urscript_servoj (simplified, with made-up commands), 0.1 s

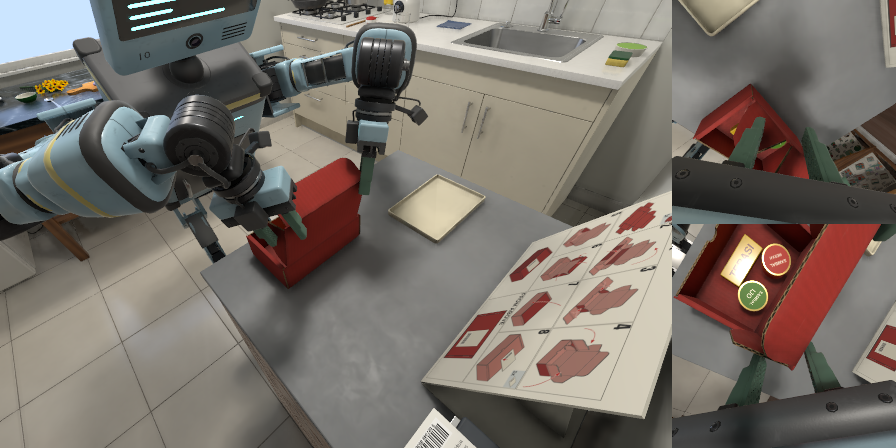R joints 141 26 -88 78 108 -84 -83, 604 -86 173, 10 30 -95, 67 69 29, 45. L joints 140 28 -86 79 107 -86 97, 604 104 175, 11 -29 -95, 67 -68 28, 45. Torso joints 296. Base. Camera 928 -247 532, -55 46 -70, 68 73 -5
right: servoj([2.4543, 0.4562, -1.5363, 1.3627, 1.8927, -1.4705, -1.4522])
right: rq_move(151)
left: servoj([2.4397, 0.4927, -1.5042, 1.3784, 1.8651, -1.5060, 1.6860])
left: rq_move(151)
set_torso([0.296])
set_base([0.000, 0.000, 0.0000])

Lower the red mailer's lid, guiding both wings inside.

right: servoj([2.4576, 0.5070, -1.5376, 1.5069, 1.8567, -1.3998, -1.3565])
right: rq_move(153)
left: servoj([2.4379, 0.5455, -1.5010, 1.5232, 1.8287, -1.4377, 1.7799])
left: rq_move(152)
